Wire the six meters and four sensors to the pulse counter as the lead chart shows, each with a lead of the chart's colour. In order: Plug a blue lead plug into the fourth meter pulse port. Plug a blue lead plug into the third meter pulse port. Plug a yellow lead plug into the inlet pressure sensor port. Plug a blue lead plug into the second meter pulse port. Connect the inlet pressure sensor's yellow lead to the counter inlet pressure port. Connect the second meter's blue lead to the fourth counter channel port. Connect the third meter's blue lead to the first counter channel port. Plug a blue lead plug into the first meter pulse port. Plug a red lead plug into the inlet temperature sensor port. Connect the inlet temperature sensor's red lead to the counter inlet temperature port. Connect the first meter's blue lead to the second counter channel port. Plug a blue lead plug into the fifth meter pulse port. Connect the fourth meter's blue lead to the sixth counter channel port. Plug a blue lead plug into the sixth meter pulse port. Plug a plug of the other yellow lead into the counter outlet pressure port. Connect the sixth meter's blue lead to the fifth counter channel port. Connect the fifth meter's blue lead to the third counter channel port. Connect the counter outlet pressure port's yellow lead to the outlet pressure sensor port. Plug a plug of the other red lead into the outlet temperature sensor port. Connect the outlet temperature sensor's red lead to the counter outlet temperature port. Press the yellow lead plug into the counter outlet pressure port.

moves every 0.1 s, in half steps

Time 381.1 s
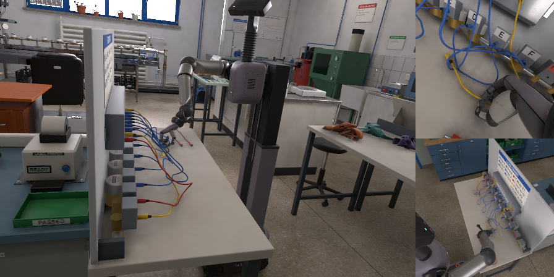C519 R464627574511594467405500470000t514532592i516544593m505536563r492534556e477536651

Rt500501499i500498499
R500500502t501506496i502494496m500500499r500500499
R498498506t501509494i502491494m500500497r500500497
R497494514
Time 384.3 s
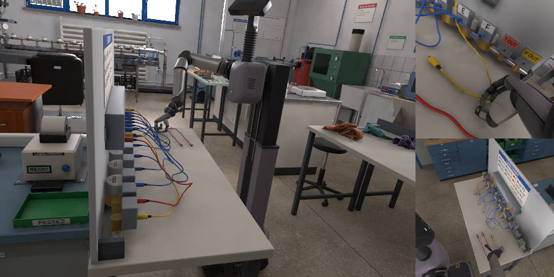C519 R450626615513594468407500464000t515532590i516545591m506537555r492535550e470530688

Rt499488502i498514501r500499505
Rt500491501i499509501m500500505r500500503
Rt500497499i500503500
Rt500500499i500499500r500500501
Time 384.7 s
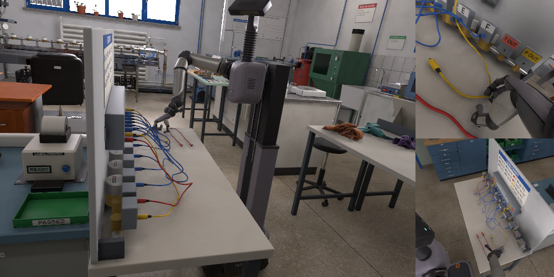C519 R450626615513594468407500464014t514521591i515558592m506537562r492534555e470530688

hold
R500496498
R500488498
R502478500
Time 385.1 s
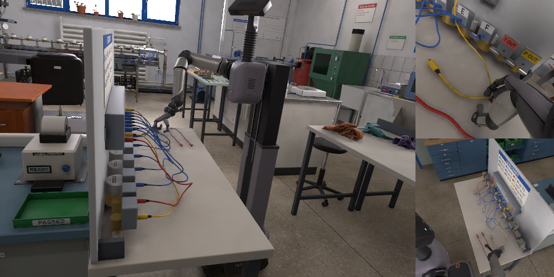C519 R450625615513594468407500464013t514522590i514557592m506537562r492534555e470529688

R502472500
R502470500e506474506
R504464494e506476506
R507454485496504498500e508470503
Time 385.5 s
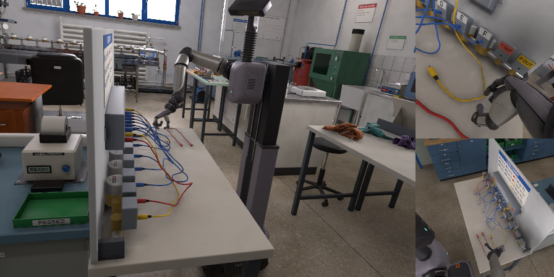C519 R450619614513594468407500464013t514522590i514557592m506537562r492534555e471525689

R512452465492510497500e505476490
R524466436486518495500e498500470
R532484412482522495500
R537496399480524495500
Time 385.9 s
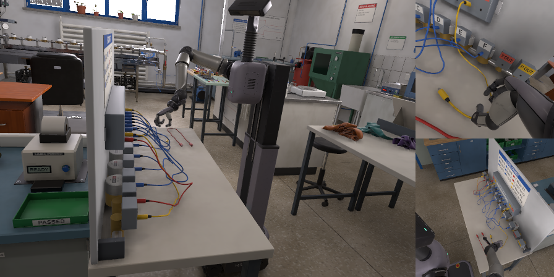C519 R454614603511590459403500474013t514522590i514557592m506537562r492534555e471524684

R533504405480524495500
R527510430482522497500
R519514457486516497500
R511514479
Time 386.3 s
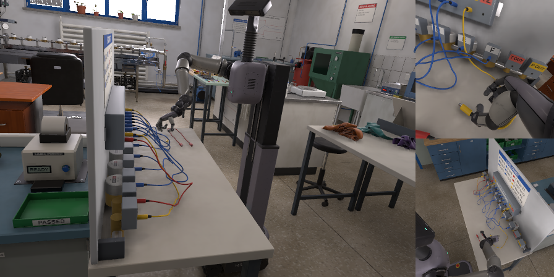C519 R458615591508586449401500486013t514522590i514557592m506537562r492534555e470532675

R504512494496504500500
R502508498
hold
hold
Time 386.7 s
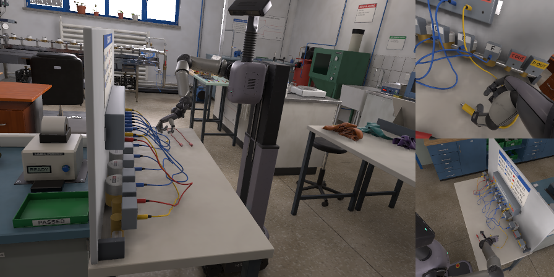C519 R458617590507585448401500487013t514522590i514557592m506537562r492534555e470534674

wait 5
R508508497500504500500
R514518493500510500500
R517528487500512500500
R517532485500512500500
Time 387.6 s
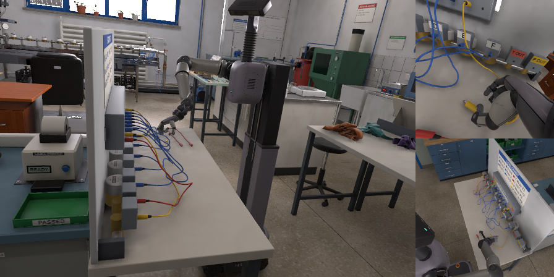C519 R460620589505585447400500492013t514522590i514557592m506537562r492534555e470537672

R513534487500508500500
R507530489t500504500i500496500
R502524494t500505500i500495500
R500518498
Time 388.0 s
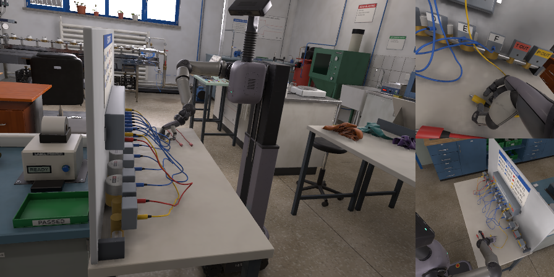C519 R461626587503585447400500495009t514524590i515554592m506537562r492534555e470542668

Ri501495500
Ri500495500
R502500500t500501500i500495500
Rt500498500i501495500
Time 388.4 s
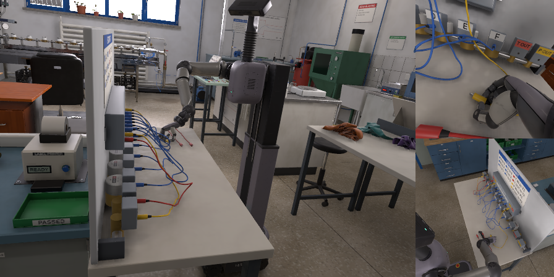C519 R461627587503585447400500495004t514526591i515549592m506537562r492534555e470543668

Rt501504498i501494497m500500499r500500499
Rt502512494i503488492m500500497r500500497
R502494500t502518491i503485489
R502488498m500500497
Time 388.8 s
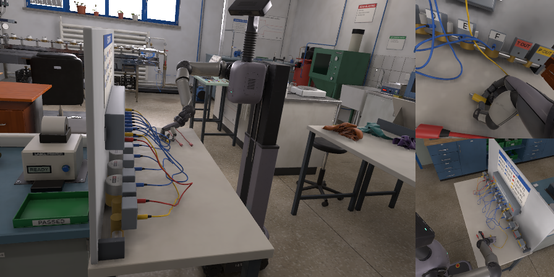C519 R461627587503585447400500495002t515527590i516546591m506537561r492534554e470543668

R500476498m500500497r500500498
R502464500i503485490r500500498
R502454500m500500497r500500498
R502448500r500500498e499464514
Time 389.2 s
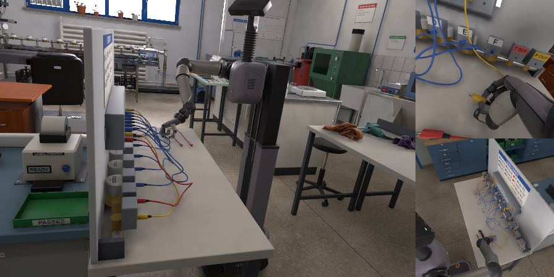C519 R461621587503585447400500495002t514527590i516546591m506537557r492534551e470539669

R502454500e499474514
R502464500m500500498r500500498e501476508
R500478500e500482506
Re500492502
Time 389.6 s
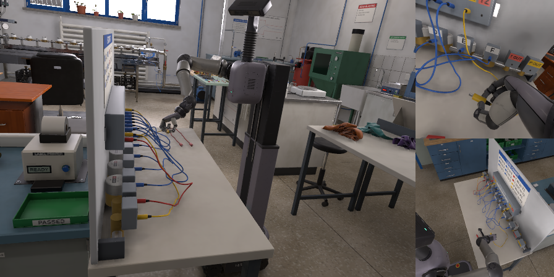C519 R461615587503585447400500495002t514527590i516546591m506537555r492534549e470534671

Rm500501498r500501499
hold
hold
R502500500500508500500
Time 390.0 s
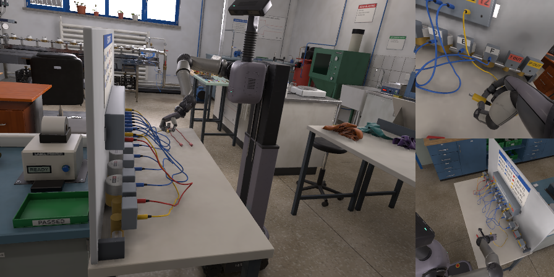C519 R461614587503585447400500496002t514527590i516546591m506538553r492535548e470534671

R500498502500516500500t502517490r500501499
R494496506500528500500
R487494513500538500500
R475492522502544500500
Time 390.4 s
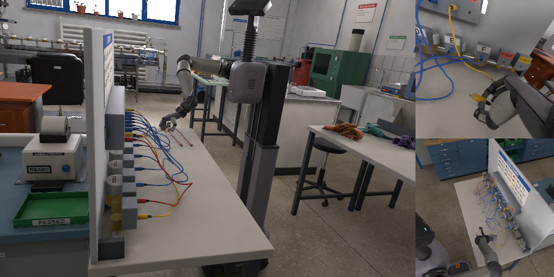C519 R460614588495585447401501510002t514528590i516547592m506538553r492536547e471535669

R466488530502546500500
R456486537502546500500
R453484539500544502500
R451484542500544502500
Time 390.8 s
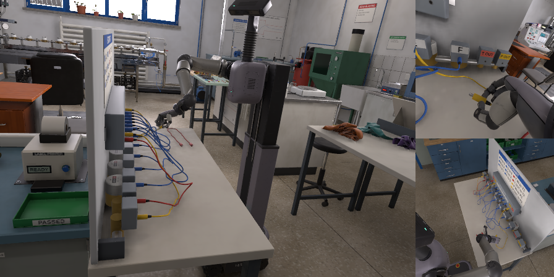C519 R451612596479585452409500541002t514528590i516547592m506538553r492536547e471535669

R449486542502544500500
R449486544502546500500
R449484542502546500500
R449484542500546500500
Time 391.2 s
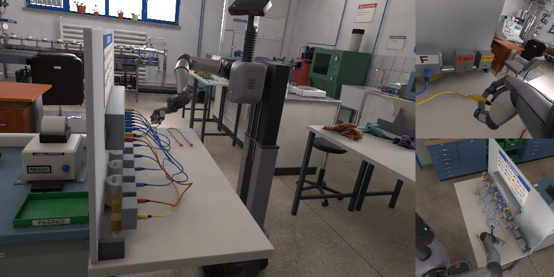C519 R441609604467586460424500564002t514528590i516547592m506538553r492536547e470534670

R449484542500544500500e498510504
R449486542500544500500
R449484542502544500500
R451486540502546500500
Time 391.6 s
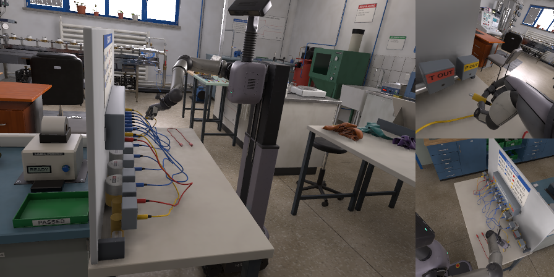C519 R431607612457586471444500583002t514528590i516547592m506538553r492536547e470536670

R454488535502546500500
R460498527500546500500
R465508518500544500500i503484488
R471520510500542500500
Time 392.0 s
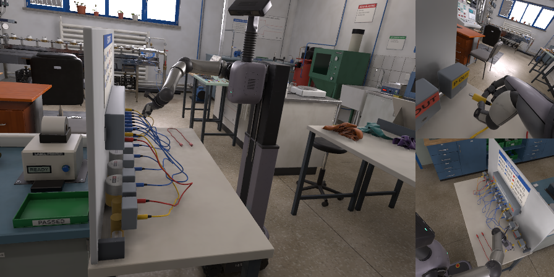C519 R424606616452586483467500594002t514528590i516547592m506538553r492536547e471539667

R478526504502536500500
R488520499502524502500
R494512496500512502500
hold
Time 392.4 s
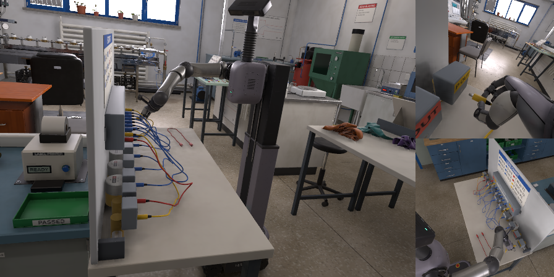C519 R420610617450586492484500599002t514528590i516547592m506538553r492536547e473544660

R500502500
hold
hold
hold
R494498498500502500500
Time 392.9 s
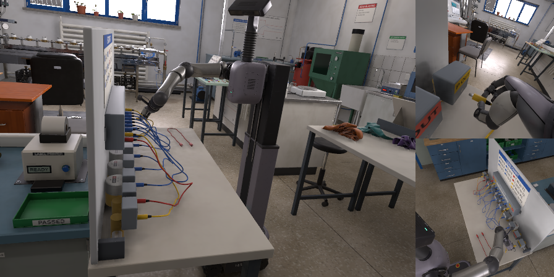C519 R420611617449586492484500599002t514528590i516547592m506538553r492536547e473544660

R486498497500504498500
R482498495
R482498495
R481498493
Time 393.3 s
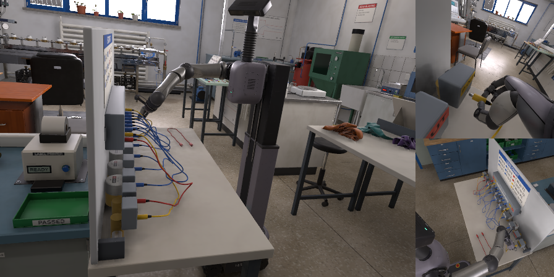C519 R417611616450586493485500599002t514528590i516547592m506538553r492536547e474546658

R483498493
R490498497
hold
hold
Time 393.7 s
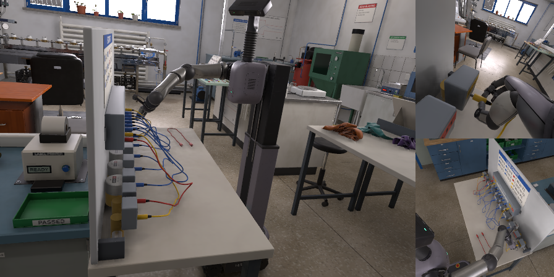C519 R415611616450586493485500599002t513528590i516547592m506538553r492536547e474547656

hold
R494500494t504519489i504482486
R491498493t505522486i505479483
R489498491t505523485i505479482
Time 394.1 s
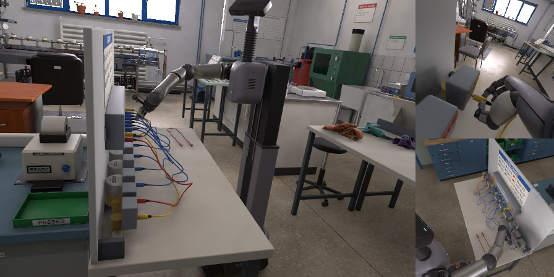C519 R415611616450586493485500599002t513528590i515547592m506538553r492536547e475547655

R485498493
R483500493
R481500491
R481500491
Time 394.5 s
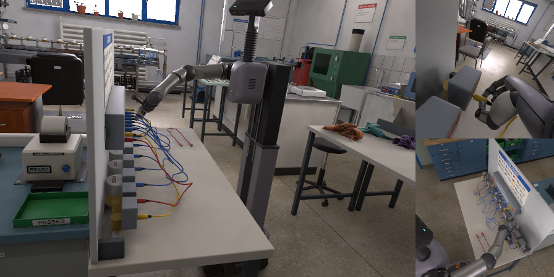C519 R414611615450587493486500599002t513529590i515547592m506538553r492536547e475548654

R481500491
R485500493
hold
R496498498
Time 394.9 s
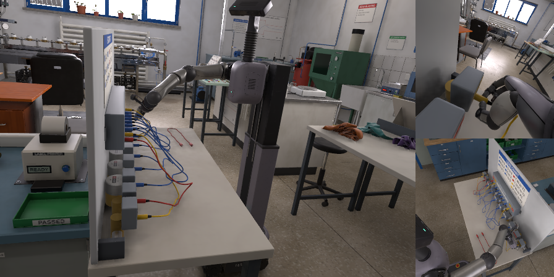C519 R413611615450586493486500599001t512529589i515548592m506538553r492536547e476548653

R502498502
R506498504
R510498503
R508498503
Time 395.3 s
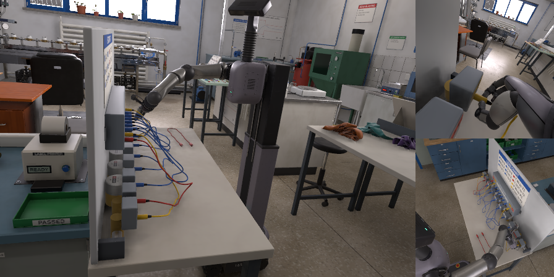C519 R413611615450586492485500599001t514529590i515547592m506538553r492536547e475547655

hold
hold
Rt503518489i504483488
R502498502t500507497i501493497
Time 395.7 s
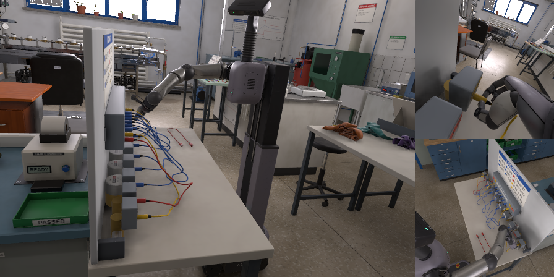C519 R414611615450586492485500599002t514529590i515547592m506538553r492536547e475547655

R502496502t500499500i500501500
Rt500498500i500502500
R504492500t501497499i500504499
R506484500500498500500t500496499i499504499
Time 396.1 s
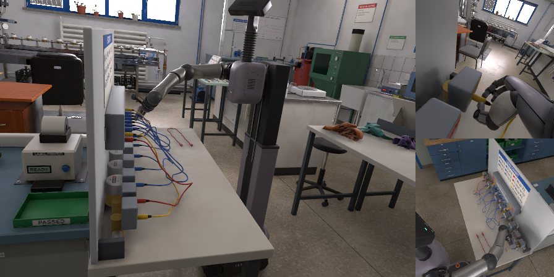C519 R414610616450586493485500599006t514526590i515550592m506538553r492536547e475547655

R508464501500492500500t500493500i499508500m500499504r500499504
R512446505500486500500t500496500m500500505r500498505
R516430505500474502500t500499500m500500505r500498506
R522424504500464502500t500501500i500501500m499500505r500499504
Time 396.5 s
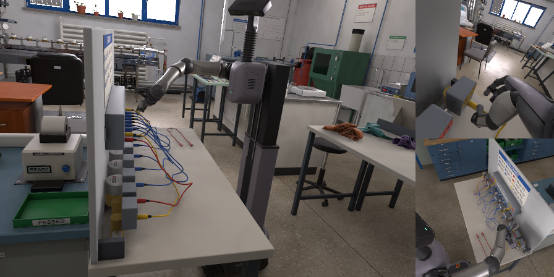C519 R416601616451586487474500597014t514521590i514557592m506538558r492534552e472539661

R532428500500458500500m499499504r500500503
R540438495500456500500m500499504r500500502e493448567
R549462487500456500500
R555486478500456500500r500500501
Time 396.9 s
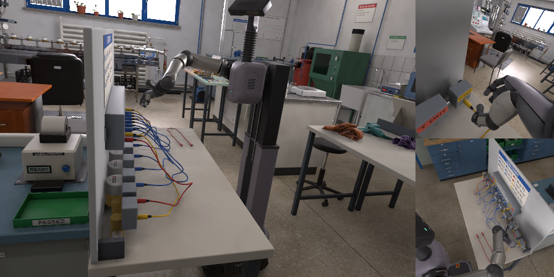C519 R422592615455586476452500588013t514522590i514557592m505536562r492534555e471529673

R560508470498456500500
R562520468498454500500
R564524465500454500500
R566526465500456500500
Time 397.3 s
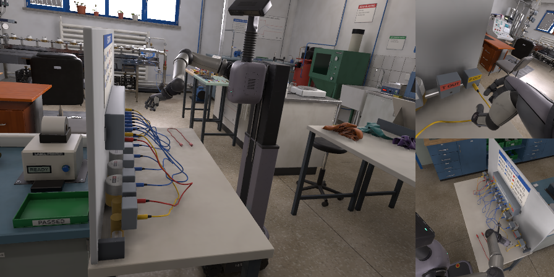C519 R434595608465586462427500568013t514522590i514557592m506536562r492534555e471528677

R566528465500456500500
R566528463498456500500
R566528465500454500500
R566528465500454500500
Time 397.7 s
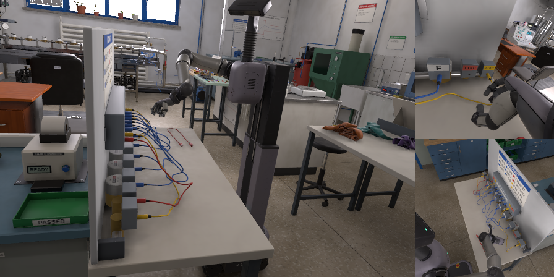C519 R446600602476586454411500546013t514522590i514557592m506536562r492534555e470528677

R566528465500454500500
R566528463498456498500
R566526463498456498500e498516496
R564526463498456500500e498518494
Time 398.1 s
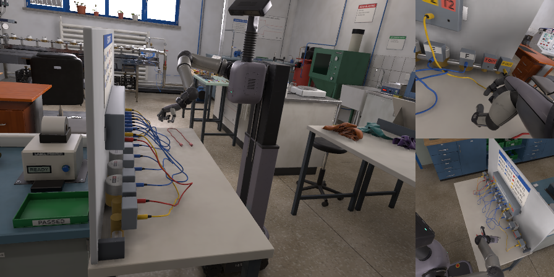C519 R458605595490585449402501519013t514522590i514557592m506536562r492534555e470530676

R566528463500454500500e499518488
R564528463500454500500
R562526466500454500500
R556524468498456500500
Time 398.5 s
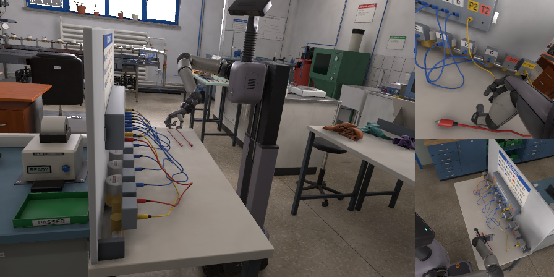C519 R470610589505585448400500491013t514522590i514557592m506536562r492534555e470533674

R546524473498456500500
R537524477498456500500
R523526484500458500500
R513524491500462498500
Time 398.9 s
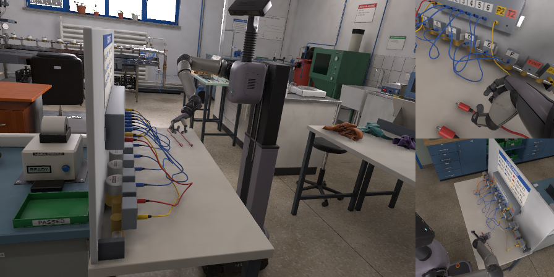C519 R476615585519585451406500465013t514522590i514557592m506536562r492534555e470535673

R506518496500474498500
R502510500
R502504500
hold
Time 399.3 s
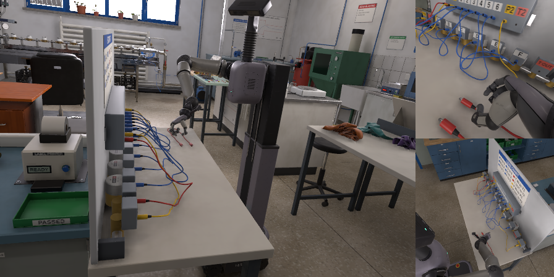C519 R477617585523585452410501457013t514522590i514557592m506536562r492534555e470535674

hold
hold
R503508492
R507518481500500502500
R510528475
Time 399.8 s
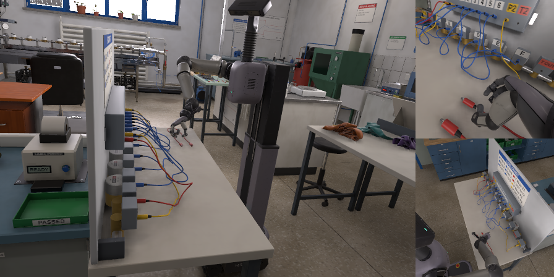C519 R477619583523585452410501457013t514522590i514557592m506536562r492534555e470537672

R512534473
R512534475
R511532481t501504500i501496500
R505524490t501505500i501495500e503530490
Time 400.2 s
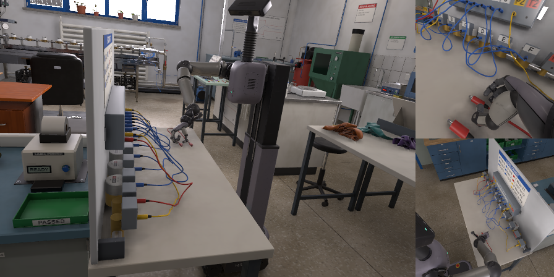C519 R479625579523585452410500457010t514523590i515555592m506536562r492534555e471543667

R504518496i500495500
Ri500495500
Ri500495500
Rt500501500i501495500
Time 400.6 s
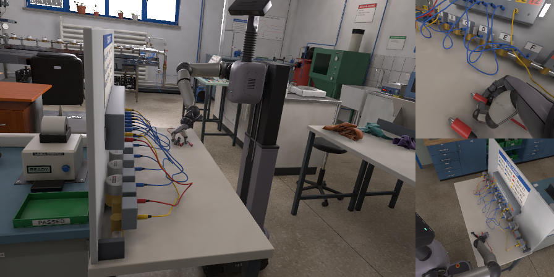C519 R479627579523585452410500457004t515526590i515549592m506536562r492534555e471545667

Rt500502500i500499500
Rt500504498i501495497m500500499r500500499
Rt501510495i502490493m500500497r500500497
R500496500t502515491i504485489
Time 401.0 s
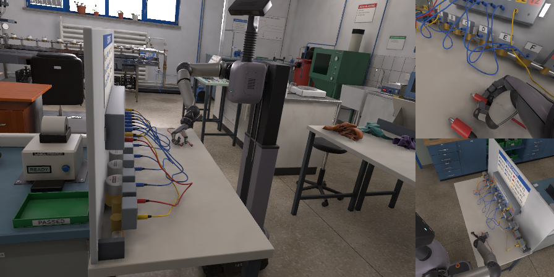C519 R479627579523585452410500457002t515528590i515548591m506537561r492534554e471545667

R500488500t502514492i503486491m500500497
R502476500t502515492i504485491m500500497r500500498
R502464500r500500498
R502454500m500500497r500500498
